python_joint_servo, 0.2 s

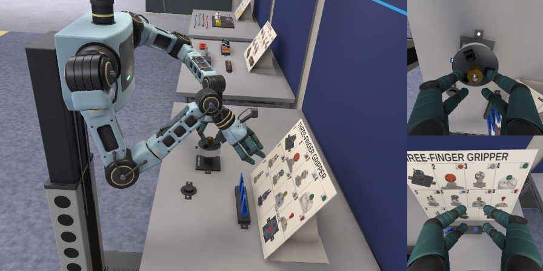R joints 7 2 -17 125 -8 -90 106, 519 -151 261, 69 0 -73, 0 -100 0, 28, tips 19 -22 131, 19 22 131, -19 22 131, -19 -22 131. L joints 56 50 -83 113 65 -74 -108, 396 143 125, 1 -13 -99, 99 15 0, 37, tips 18 27 131, 19 -26 131, -19 -20 130, -19 20 130. Torso joints 872. Base. Camera 341 -1059 837, 2 87 -50, 100 1 6
right.servo_j([0.130, 0.036, -0.304, 2.180, -0.146, -1.564, 1.843])
right.gripper.move(0.028)
right.move_thumb(0.019, -0.022, 0.131)
right.move_index(0.019, 0.022, 0.131)
right.move_middle(-0.019, 0.022, 0.131)
right.move_ring(-0.019, -0.022, 0.131)
left.servo_j([0.986, 0.870, -1.450, 1.976, 1.137, -1.298, -1.885])
left.gripper.move(0.037)
left.move_thumb(0.018, 0.027, 0.131)
left.move_index(0.019, -0.026, 0.131)
left.move_middle(-0.019, -0.020, 0.130)
left.move_ring(-0.019, 0.020, 0.130)
torso.move(0.872)
base.move(0.000, 0.000, 0.000)

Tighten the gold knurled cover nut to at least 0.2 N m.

right.move_index(0.019, 0.022, 0.130)
right.move_middle(-0.019, 0.023, 0.131)
left.servo_j([0.917, 0.867, -1.379, 1.998, 1.021, -1.336, -1.214])
left.gripper.move(0.035)
left.move_thumb(0.018, 0.026, 0.131)
left.move_middle(-0.019, -0.024, 0.131)
left.move_ring(-0.019, 0.025, 0.131)
